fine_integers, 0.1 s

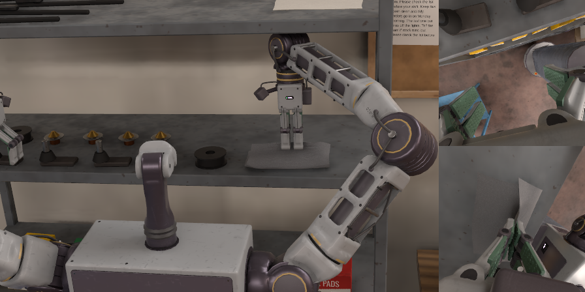R 413 -224 1385, -11 -1 -99, -99 -5 11, 2. L 245 467 1400, 0 0 -100, 0 -100 0, 112. Camera -1200 -397 2063, 90 20 -39, 18 -98 -7
41293,-22428,138489,22093,-21101,-1095,191,24517,46740,139985,31405,1,-39,11200

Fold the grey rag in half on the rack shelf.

42646,-22395,138271,22456,-21311,-508,0,24485,46711,140021,31412,0,-22,11200
